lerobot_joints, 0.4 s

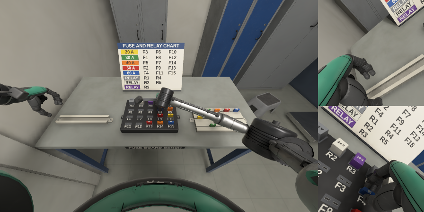R joints 48 24 -70 100 16 -81 67, 484 -6 62, 2 -1 -100, 100 2 2, 8, tips 15 35 125, 23 58 125, 8 58 125, -10 43 56, -22 41 51. L joints -29 57 40 121 63 -71 7, 385 447 184, 0 0 -100, -100 1 0, 47, tips 15 -15 124, 24 -78 126, 7 -78 125, -10 -40 66, -22 -39 60. Torso joints 361. Base. Head 0 49. Camera 90 0 554, 64 0 -77, 0 -100 0
{"right_j1.pos": 48.3, "right_j2.pos": 24.0, "right_j3.pos": -70.2, "right_j4.pos": 100.3, "right_j5.pos": 16.0, "right_j6.pos": -80.6, "right_j7.pos": 67.4, "right_grip.pos": 8, "right_thumb_x.pos": 15.2, "right_thumb_y.pos": 35.2, "right_thumb_z.pos": 124.8, "right_index_x.pos": 23.0, "right_index_y.pos": 58.3, "right_index_z.pos": 125.3, "right_middle_x.pos": 8.0, "right_middle_y.pos": 58.1, "right_middle_z.pos": 125.2, "right_ring_x.pos": -9.8, "right_ring_y.pos": 42.9, "right_ring_z.pos": 55.7, "right_little_x.pos": -22.2, "right_little_y.pos": 41.4, "right_little_z.pos": 50.6, "left_j1.pos": -28.8, "left_j2.pos": 56.6, "left_j3.pos": 40.2, "left_j4.pos": 120.8, "left_j5.pos": 62.6, "left_j6.pos": -71.3, "left_j7.pos": 6.9, "left_grip.pos": 49, "left_thumb_x.pos": 14.6, "left_thumb_y.pos": -15.5, "left_thumb_z.pos": 124.2, "left_index_x.pos": 24.0, "left_index_y.pos": -77.8, "left_index_z.pos": 125.7, "left_middle_x.pos": 6.6, "left_middle_y.pos": -77.9, "left_middle_z.pos": 125.3, "left_ring_x.pos": -10.1, "left_ring_y.pos": -40.2, "left_ring_z.pos": 65.9, "left_little_x.pos": -21.5, "left_little_y.pos": -39.1, "left_little_z.pos": 59.7, "t1.pos": 361.0, "forward.pos": 0.0, "left.pos": 0.0, "turn_left.pos": 0.0, "pan.pos": 0.0, "tilt.pos": 48.8}

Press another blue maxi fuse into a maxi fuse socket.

{"right_j1.pos": 48.2, "right_j2.pos": 32.5, "right_j3.pos": -67.9, "right_j4.pos": 109.9, "right_j5.pos": 19.7, "right_j6.pos": -82.6, "right_j7.pos": 66.6, "right_grip.pos": 20, "right_thumb_x.pos": 15.1, "right_thumb_y.pos": 29.5, "right_thumb_z.pos": 124.0, "right_index_x.pos": 23.0, "right_index_y.pos": 63.9, "right_index_z.pos": 125.0, "right_middle_x.pos": 7.4, "right_middle_y.pos": 64.1, "right_middle_z.pos": 124.8, "right_ring_x.pos": -9.8, "right_ring_y.pos": 41.2, "right_ring_z.pos": 61.6, "right_little_x.pos": -21.2, "right_little_y.pos": 39.8, "right_little_z.pos": 55.3, "left_j1.pos": -28.9, "left_j2.pos": 56.6, "left_j3.pos": 40.1, "left_j4.pos": 120.9, "left_j5.pos": 62.5, "left_j6.pos": -71.2, "left_j7.pos": 7.0, "left_grip.pos": 49, "left_thumb_x.pos": 14.7, "left_thumb_y.pos": -15.4, "left_thumb_z.pos": 124.1, "left_index_x.pos": 23.9, "left_index_y.pos": -77.5, "left_index_z.pos": 125.7, "left_middle_x.pos": 6.6, "left_middle_y.pos": -78.4, "left_middle_z.pos": 125.2, "left_ring_x.pos": -10.1, "left_ring_y.pos": -40.1, "left_ring_z.pos": 65.2, "left_little_x.pos": -21.1, "left_little_y.pos": -39.3, "left_little_z.pos": 59.3, "t1.pos": 361.9, "forward.pos": 0.1, "left.pos": -0.1, "turn_left.pos": 0.0, "pan.pos": 0.1, "tilt.pos": 48.8}
